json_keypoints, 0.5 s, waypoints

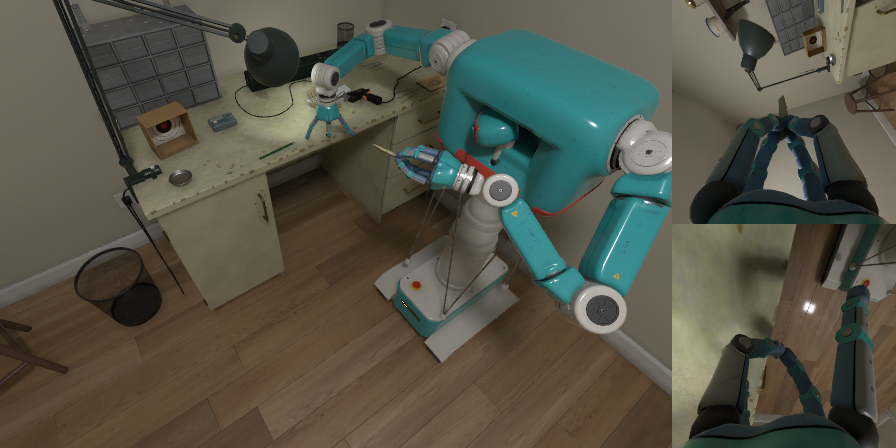R 307 -496 776, -1 5 -100, 52 85 4, 0, tips 0 -9 117, 83 0 119, 0 2 119, -76 0 122. L 407 -54 1025, 48 -87 3, -36 -23 -91, 4, tips 0 8 122, 5 0 122, 0 -9 123, -5 0 123. Camera 881 372 1540, -37 -52 -77, -82 57 1
{"right": {"points": [308.7, -502.1, 895.8, 302.0, -504.2, 775.5, 312.3, -487.1, 776.3], "thumb": [0.0, -8.6, 116.9], "index": [82.7, 0.0, 119.0], "middle": [0.0, 1.6, 118.6], "ring": [-75.8, 0.0, 121.9]}, "left": {"points": [349.2, 51.0, 1022.1, 403.0, -56.6, 1014.8, 411.5, -51.3, 1036.1], "thumb": [0.0, 8.3, 122.3], "index": [5.2, 0.0, 122.0], "middle": [0.0, -8.6, 122.8], "ring": [-4.7, 0.0, 122.8]}}

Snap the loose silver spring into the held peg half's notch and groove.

{"right": {"points": [309.7, -498.3, 905.1, 283.9, -496.2, 787.5, 289.1, -476.9, 788.4], "thumb": [0.0, -7.4, 117.0], "index": [84.8, 0.0, 117.6], "middle": [0.0, -3.2, 115.5], "ring": [-76.5, 0.0, 121.6]}, "left": {"points": [350.6, 51.3, 1021.6, 404.3, -56.3, 1016.1, 411.4, -51.8, 1034.3], "thumb": [0.0, -17.6, 102.3], "index": [-22.8, 2.0, 98.0], "middle": [1.0, 26.4, 91.7], "ring": [27.3, 2.0, 93.8]}}
